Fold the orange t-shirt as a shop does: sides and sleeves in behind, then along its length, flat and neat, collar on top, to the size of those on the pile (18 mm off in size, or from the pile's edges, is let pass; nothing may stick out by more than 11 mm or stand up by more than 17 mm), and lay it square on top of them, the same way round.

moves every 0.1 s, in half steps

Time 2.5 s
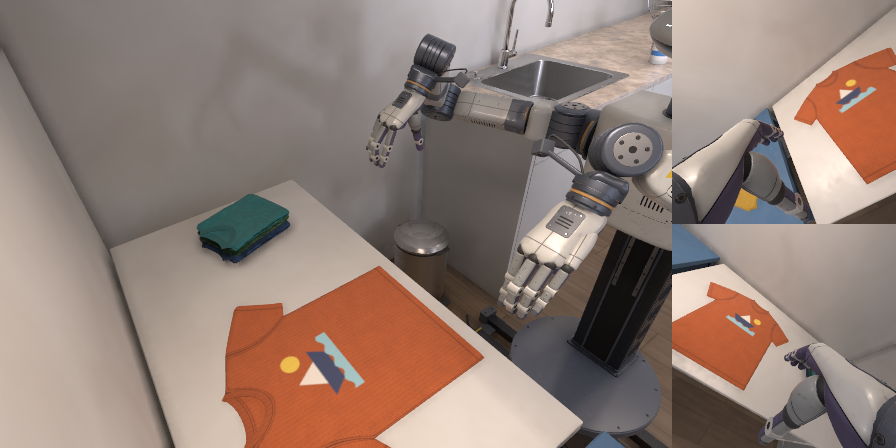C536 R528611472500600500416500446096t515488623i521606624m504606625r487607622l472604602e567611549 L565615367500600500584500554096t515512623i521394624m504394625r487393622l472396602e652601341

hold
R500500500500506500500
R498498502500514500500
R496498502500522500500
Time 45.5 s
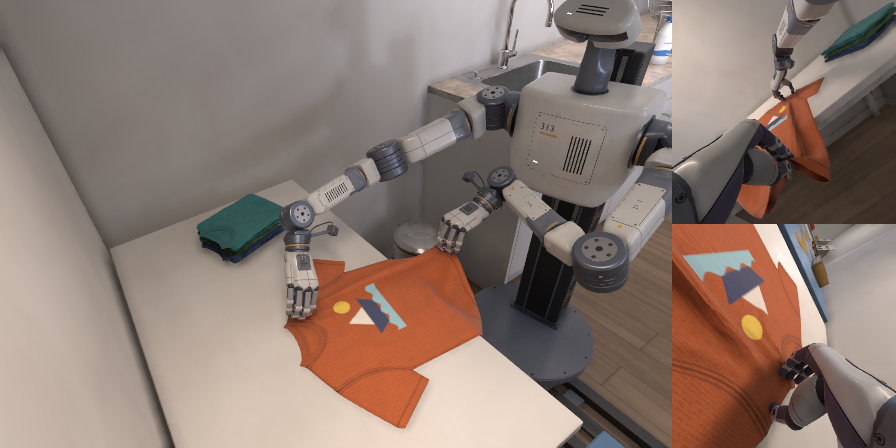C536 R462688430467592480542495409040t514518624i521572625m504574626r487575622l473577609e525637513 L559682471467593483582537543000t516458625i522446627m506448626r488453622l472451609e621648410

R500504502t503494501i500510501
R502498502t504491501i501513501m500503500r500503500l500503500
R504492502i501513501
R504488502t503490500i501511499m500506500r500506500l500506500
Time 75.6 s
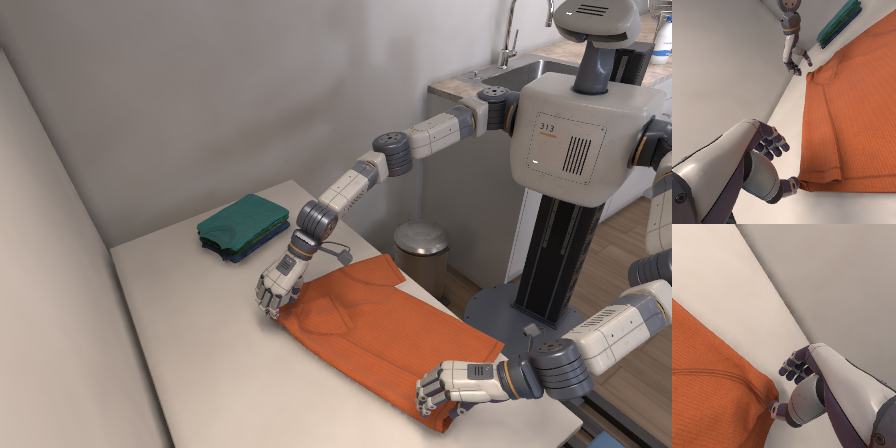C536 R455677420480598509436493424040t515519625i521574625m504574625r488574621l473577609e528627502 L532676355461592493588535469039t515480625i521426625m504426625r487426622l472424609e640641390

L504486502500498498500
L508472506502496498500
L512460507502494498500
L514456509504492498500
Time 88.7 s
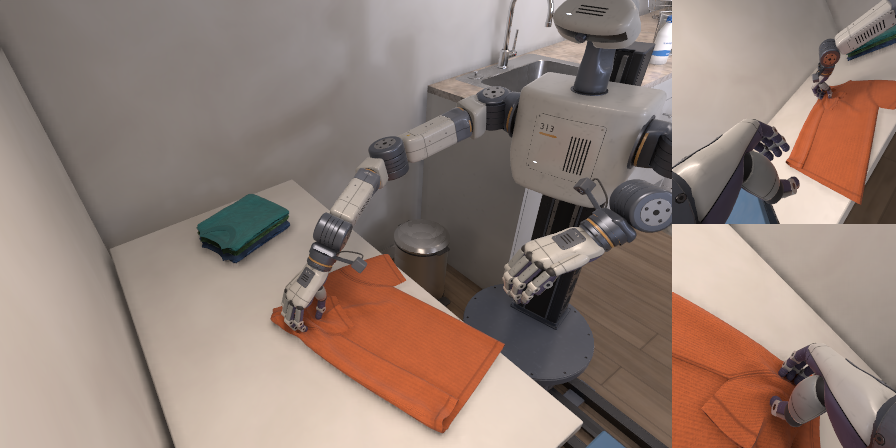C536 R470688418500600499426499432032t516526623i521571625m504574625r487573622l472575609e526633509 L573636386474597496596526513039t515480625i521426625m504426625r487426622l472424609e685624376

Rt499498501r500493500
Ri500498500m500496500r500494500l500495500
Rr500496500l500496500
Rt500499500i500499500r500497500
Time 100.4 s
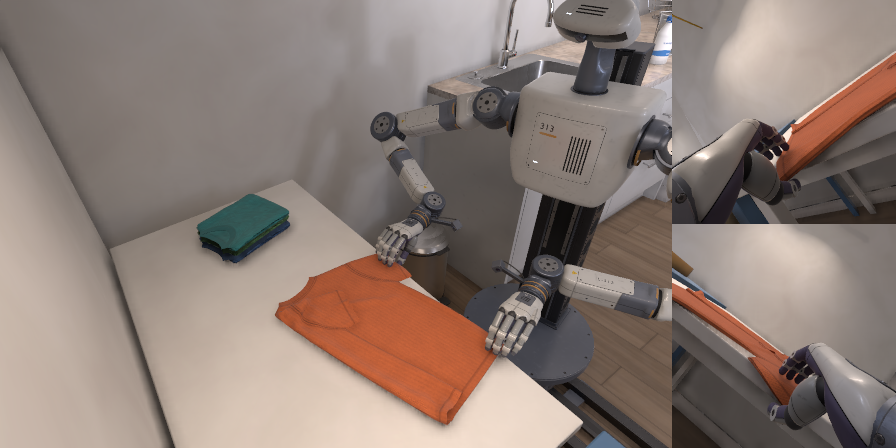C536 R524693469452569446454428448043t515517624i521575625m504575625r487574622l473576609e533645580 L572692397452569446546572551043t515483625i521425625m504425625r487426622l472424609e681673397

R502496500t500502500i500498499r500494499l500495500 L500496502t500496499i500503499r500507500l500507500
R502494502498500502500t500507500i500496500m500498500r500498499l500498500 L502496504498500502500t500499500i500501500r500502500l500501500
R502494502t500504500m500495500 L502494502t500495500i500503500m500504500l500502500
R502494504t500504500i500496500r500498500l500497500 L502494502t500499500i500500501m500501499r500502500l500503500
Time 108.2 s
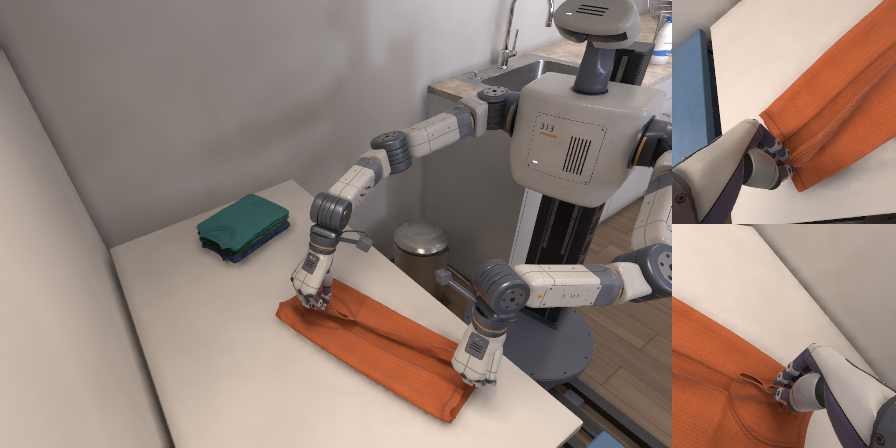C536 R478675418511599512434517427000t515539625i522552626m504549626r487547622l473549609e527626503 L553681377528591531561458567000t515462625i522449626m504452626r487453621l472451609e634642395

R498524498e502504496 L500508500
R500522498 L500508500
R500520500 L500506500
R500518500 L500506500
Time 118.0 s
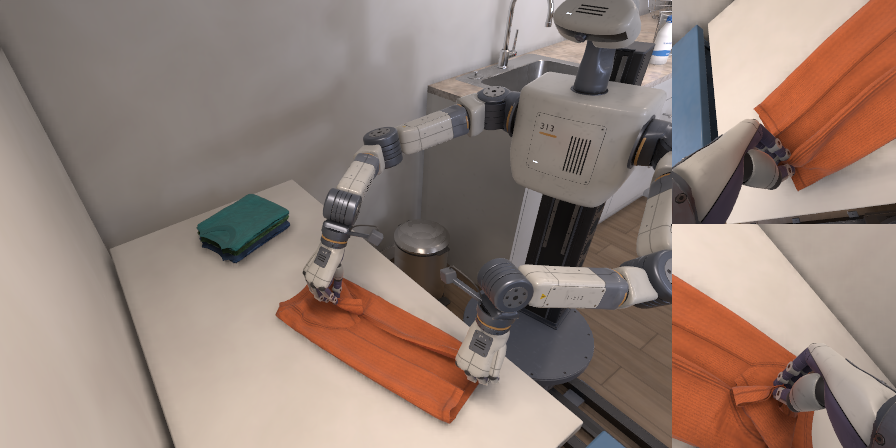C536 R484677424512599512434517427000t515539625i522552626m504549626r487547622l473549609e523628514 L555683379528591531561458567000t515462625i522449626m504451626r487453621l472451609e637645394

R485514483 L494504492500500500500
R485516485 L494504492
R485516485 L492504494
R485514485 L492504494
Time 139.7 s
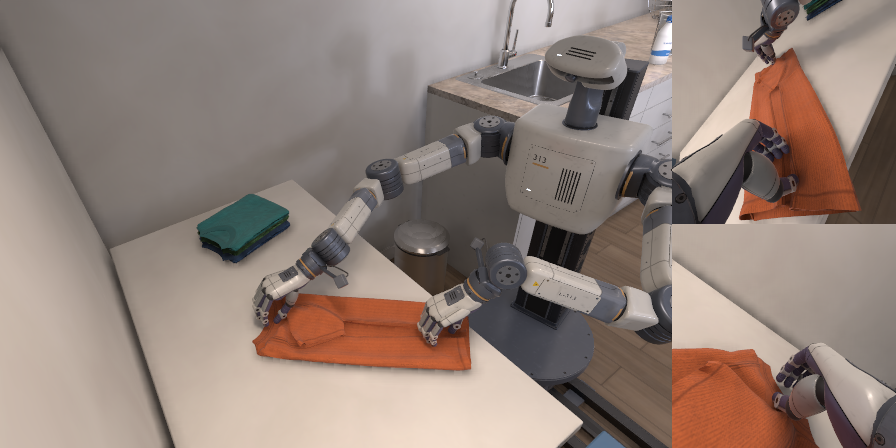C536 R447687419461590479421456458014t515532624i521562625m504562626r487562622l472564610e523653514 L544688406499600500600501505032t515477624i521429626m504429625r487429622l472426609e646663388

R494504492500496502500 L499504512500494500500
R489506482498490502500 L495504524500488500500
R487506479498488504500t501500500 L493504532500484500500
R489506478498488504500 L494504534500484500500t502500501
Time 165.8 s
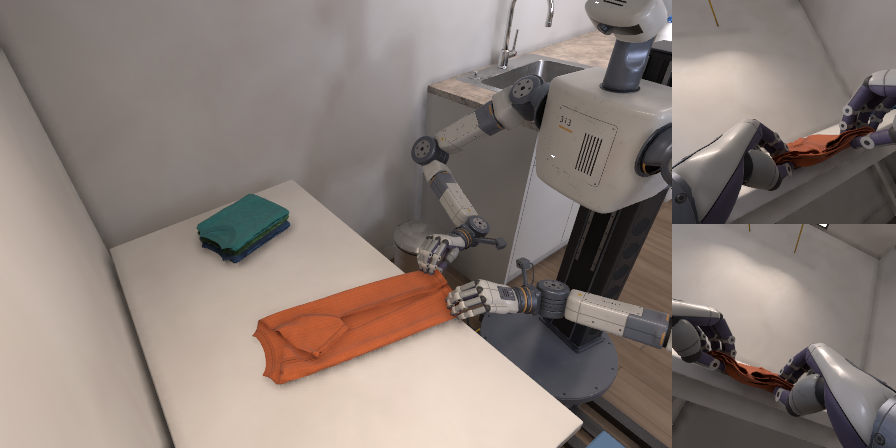C536 R548688453443546432453414481001t516540623i521557625m504556625r487552622l472553610e566662567 L555688425415552512553582521001t515458623i521443625m504443625r487447621l472445610e674670376

R500488500502500494500 L500490500
R500480500504500492500 L502482500m500504498
R500476500506500490500 L502478500
R498472498505500488500 L500476500502500498500
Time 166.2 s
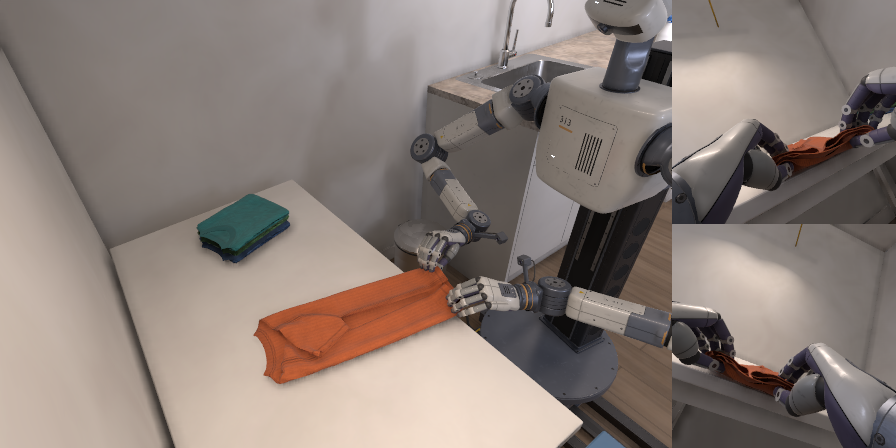C536 R548685453445550433449417480001t516540623i521557625m504555625r487551622l472553610e565660568 L555685425415552512553582521000t515459623i520443625m504443625r487447622l472445610e674670375

R498464498505500484500 L498468498506500490500
R496458498507500480500 L498462498507500482500
R496454498509500480500e478466503 L498460500507500480500
R496452498509500480500e474462499 L498458500509500478500
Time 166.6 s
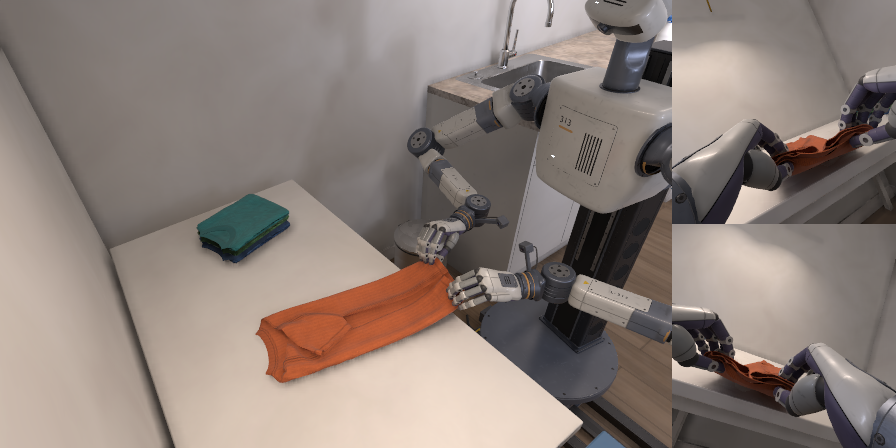C536 R547677453453560436438425475001t516540623i521556625m504555625r487551622l472553610e562655569 L555678425421560514561575525000t515459623i520443625m504443625r487447622l472445610e672665371

R496454498507500478500 L498458498509500478500
R494454498507500478500 L498458498509500478500
R494452498509500478500 L498456500507500478500
R494452498509500480500i499491497 L496456500507502478500e465454474
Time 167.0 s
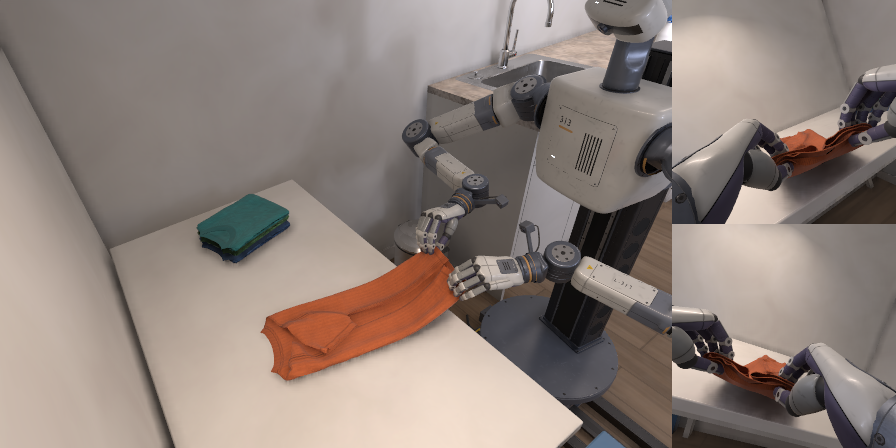C536 R547668452463570440428437472001t516539623i521556625m504555625r487551622l472553610e557648568 L555670425431570518572563529000t515459623i520443625m504443625r487447622l472445610e665657365

R494452498509500480500 L496458498509502480500e467452476
R494454498509500480500 L496458496509500480500
R494456496509500480500i500491497 L496456498507500480500
R492456496507500480500e478450491 L494456498507500480500
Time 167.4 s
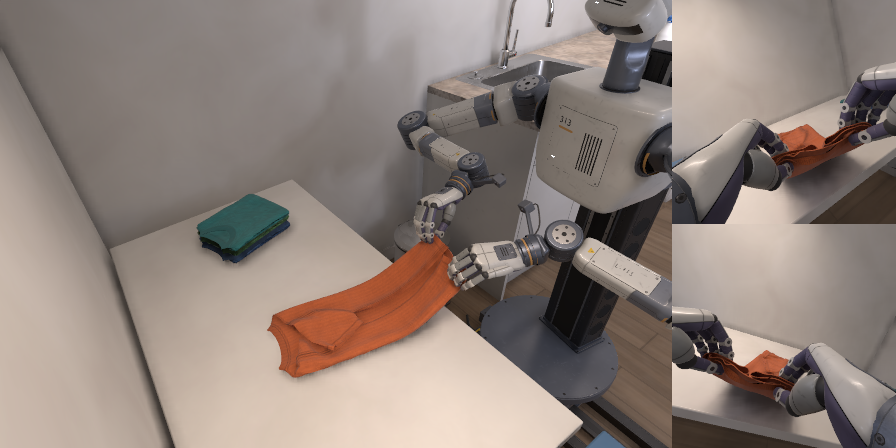C536 R546658452474579444419450468001t516539623i521556625m504555625r487551622l472553610e553640566 L554661425442578523581550532000t515459623i520443625m504443625r487447622l472445610e658648361

R492456496507500480500t501514495e480450491 L494458498509500480500
R492454498507500480500i499491497r500499499 L494458498509500478500
R494456498509500480500 L494458498507500478500
R492456498509500480500l500499500 L494458498507500480500
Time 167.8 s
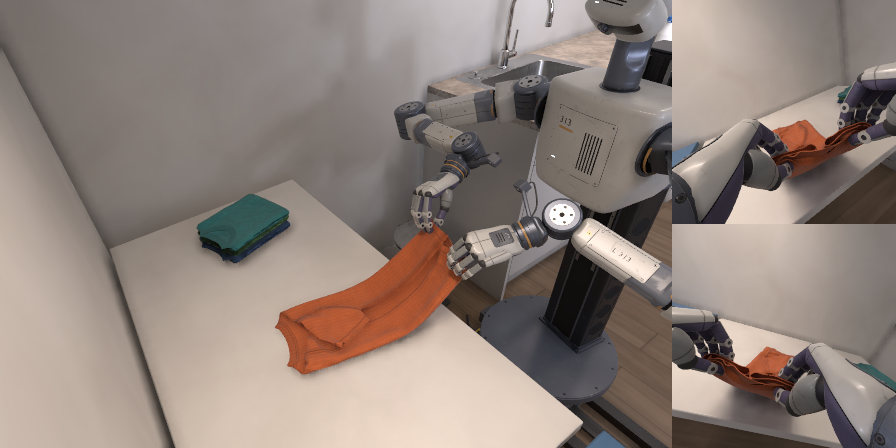C536 R545650452485585449413464466001t516539624i521555625m504555625r487551622l472553610e549630564 L553653425455585528587535534000t515459623i520443625m504443625r487447622l472445610e651640359

R492460496507500482500m501495499r500499500 L496460498507500484500
R494460496505500484500i500491497 L496462498507500484500
R496462498505500486500 L496462498505500484500
R496462498505500486500t501516494 L496462498505500486500
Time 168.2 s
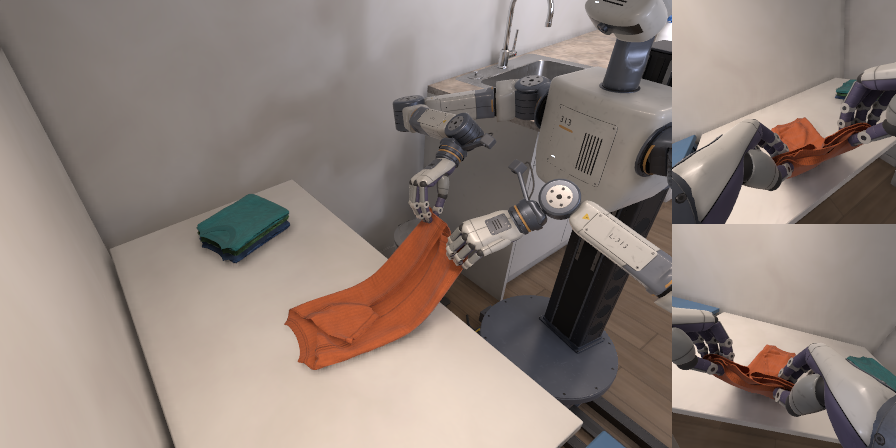C536 R544641451496588453410477464001t516538624i521555625m504554625r487550622l472552610e547624562 L553645424465588532591523536000t515459623i520443625m504443625r487447622l472445610e646634359

R494464498505500484500i499491497m500495498r500499500 L496462498505500486500
R494468498505500486500e494466492 L498468500505500488500
Rr500498500l500499500e496478496
R500494500i499491496 L500494500e498490498
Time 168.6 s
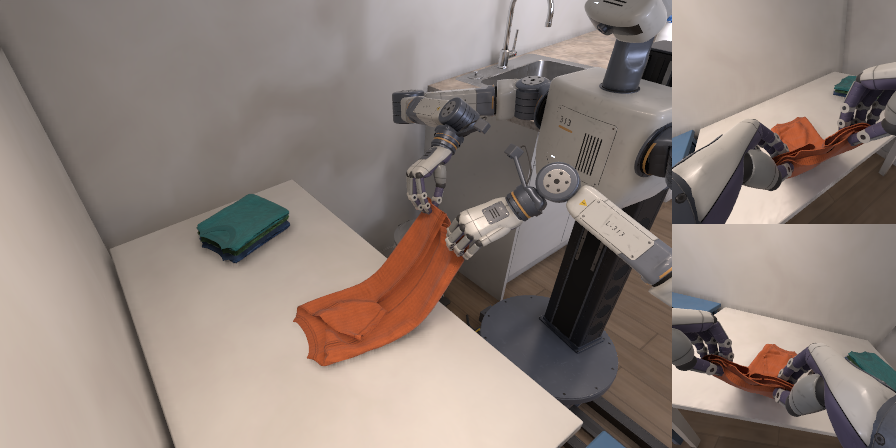C536 R543635451504590456408486464001t516538624i521554625m504554625r487550622l472551610e546618560 L553639424472590535592514536000t515458623i520443625m504443625r487447622l472445610e642631359

hold
L500498500500500500500
L500504500
hold
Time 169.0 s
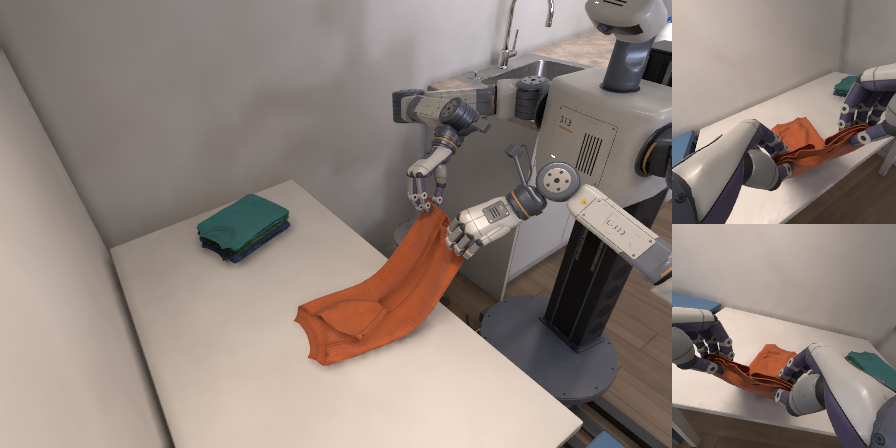C536 R543635451504590456408486464001t516538624i521554625m504554625r487549622l472551610e546618560 L553639424472590535592514536000t515458623i520443625m504443625r487447622l472445610e642630359

hold
hold
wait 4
R498490500502500498500 L500490500502500496500
R498478498502500494500 L500480498502500494500
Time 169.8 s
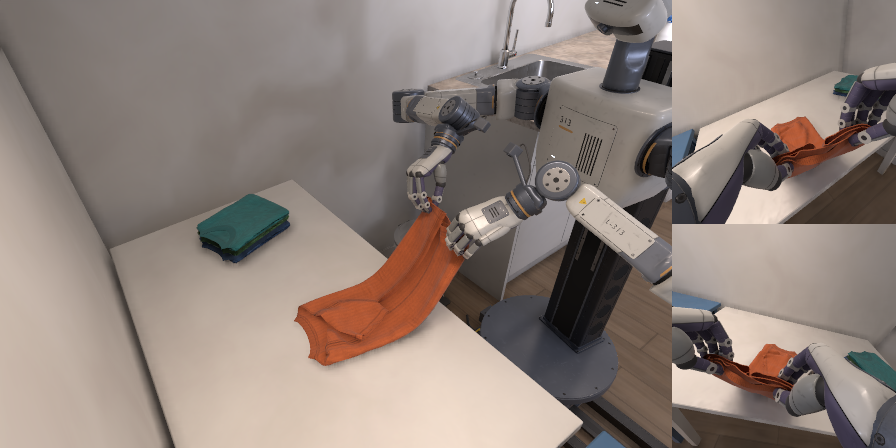C536 R543634451504590456408487464001t516538624i521554625m504554625r487549622l472551610e546617560 L553638424474590535592512537000t515458623i520443625m504443625r487447622l472445610e641629359

R498472498502500494500 L498472498502500494500
R498474498504500494500 L498474500502500494500
R496476500504500494500 L496474500502500494500
R494480498502500494500 L494480498502500494500
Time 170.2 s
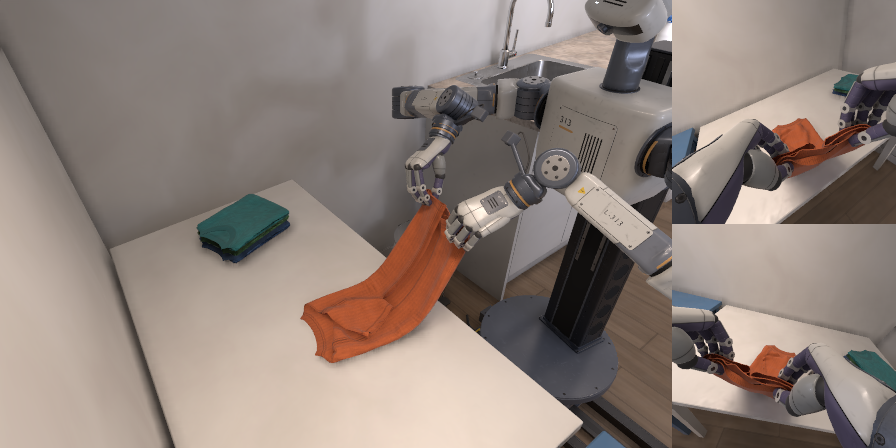C536 R543629451509590458407492463001t516538624i521554625m504554625r487549622l472551610e545614558 L552632424478590536593508537000t515458623i520443625m504443625r487447622l472445610e638626359

R488486497502500494500 L488486495502500496500
R484492493502500496500 L484494493502500496500
R478500491502500496500 L480502491502500496500
R473508489502500496500 L476508491502500496500
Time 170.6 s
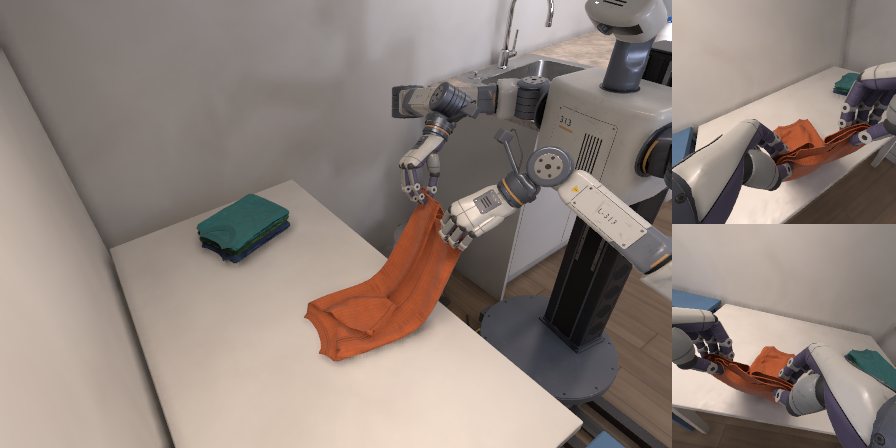C536 R539628449512591459407496463001t516538624i521554625m504554625r487549622l472551610e545613557 L549632423481591538593505537000t515458623i520443625m504443625r487447622l472445610e636625360

R469516489502500496500 L471516489502500496500
R467522487 L469522489502500496500
R467528487500500498500 L467528487
R465532488500500496500 L467532485502500498500
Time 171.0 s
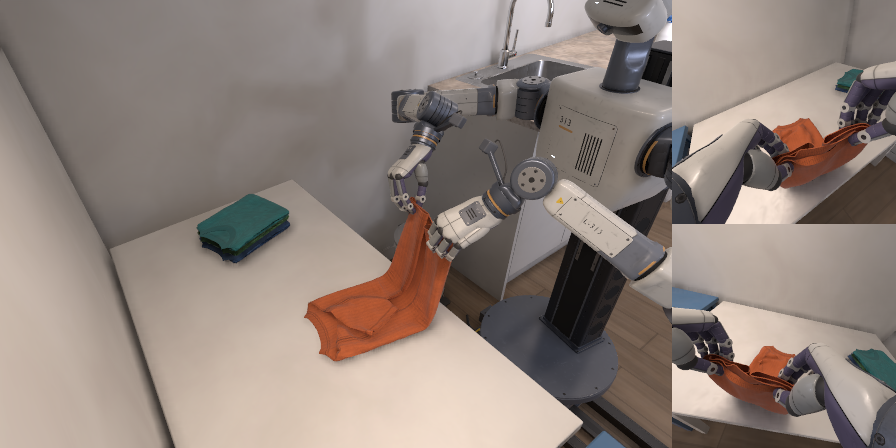C536 R532633447514591460407498463001t516538624i521554625m504554625r487549622l472551610e545616555 L542636420483591539593502537000t515458623i520443625m504443625r487447622l472445610e634627362

R465534488 L467532487502500498500
R465532486502500498500 L465532488
R467530487502500498500 L465532488500500496500
R467530487502500496500 L467532485502498496500
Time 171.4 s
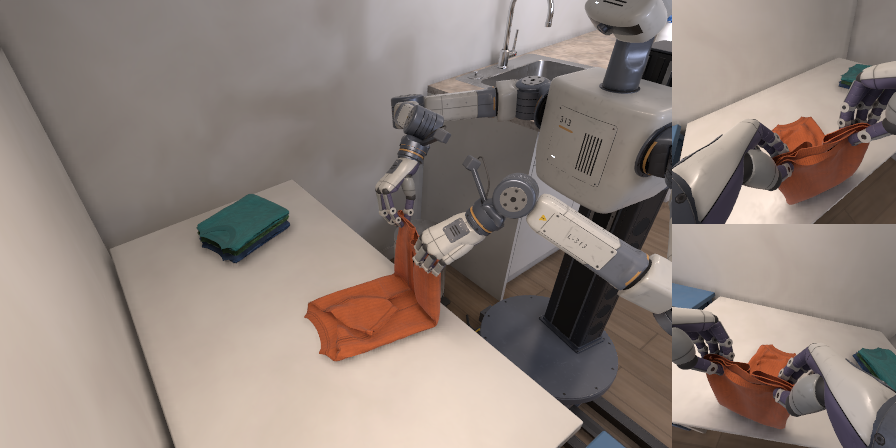C536 R525639444516591461407501463001t516538624i521554625m504554625r487549622l472551610e545619553 L536643417485591540593499536000t515458623i520443625m504443625r487447621l472445610e631630364

R467530487502502496500 L469530487502498496500
R467530487502502496500 L469530487502500496500
R467530487502500496500 L469530487502500496500
R467530487502500496500 L469530489502500496500
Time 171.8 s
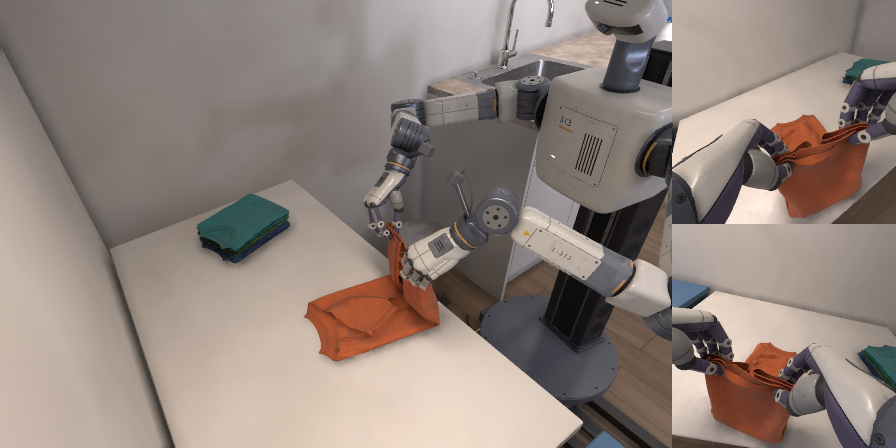C536 R519646441519591462407504463001t516538624i521554625m504554625r487549622l472551610e544622550 L529649415488590541593496537000t515458623i520443625m504443625r487447621l472445610e628632366

R467530487500500496500e499506484 L469530489502500496500e484500511
R469528489500500496500 L471528489502500496500
R482518495 L482516493
R494508498
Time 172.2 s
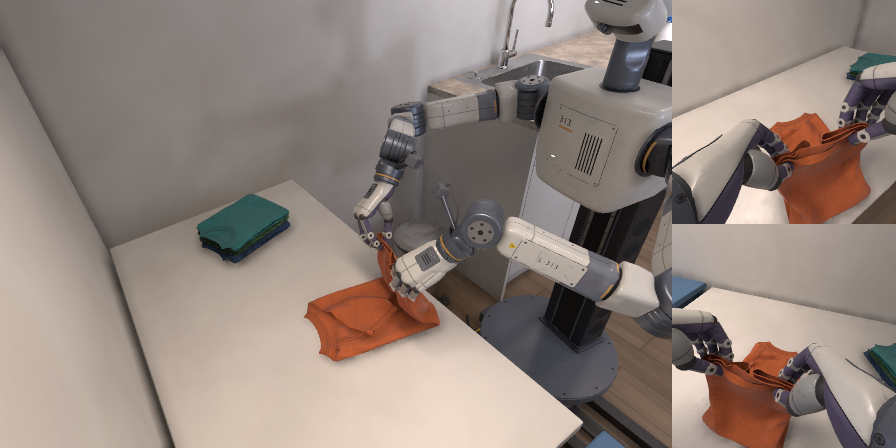C536 R514650439521590463407507463001t516538624i521554625m504554625r487549622l472551610e544623547 L525654413490590542593493537000t515458623i520443625m504443625r487447621l472445610e626632368

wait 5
L500500500
hold
hold
hold
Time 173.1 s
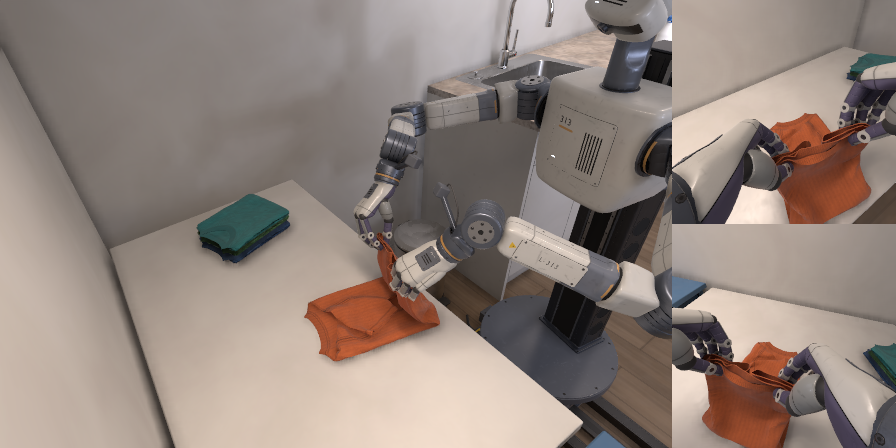C536 R514650440521590462407506463001t516538624i521554625m504554625r487549622l472551610e544623547 L525654413490590542593493537000t515458623i520443625m504443625r487447621l472445610e626632368

R488510495502500498500 L488510497500500498500
R476522491504500494500 L478520493502500496500
R467530489 L472528491502500494500
R468528491502500494500 L472528491502500494500
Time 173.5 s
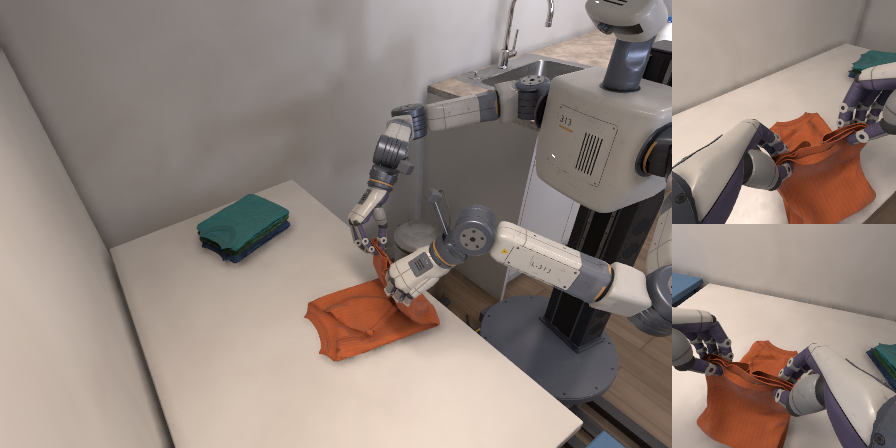C536 R510654438524590464407510463001t516538624i521554625m504554625r487549622l472551610e544624544 L521657412492590543593491537000t515458623i520443625m504443625r487447621l472445610e623633370

R470526493502500494500 L472526495502500494500
R470524493502500496500 L474526493502500494500
R472526491502500496500 L474526493502500496500
R470528491502502496500 L472526491502500496500
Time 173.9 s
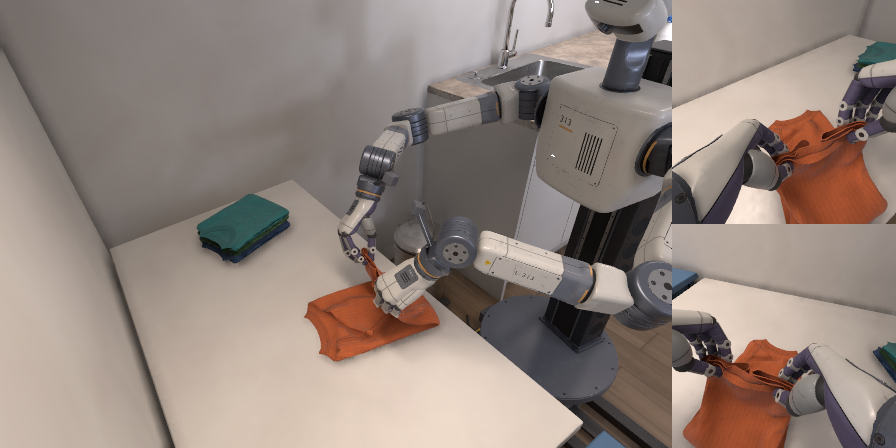C536 R504659437527590465408514463001t516538624i521554625m504554625r487549622l472551610e545626539 L516663411496590544592486536000t515458623i520443625m504443625r487447621l472445610e618634374

R470528491502502494500 L472526493502500496500
R470526491502500494500 L472524493502500494500
R472524491502500496500 L476524493
R474524491502500496500 L476522493502498496500
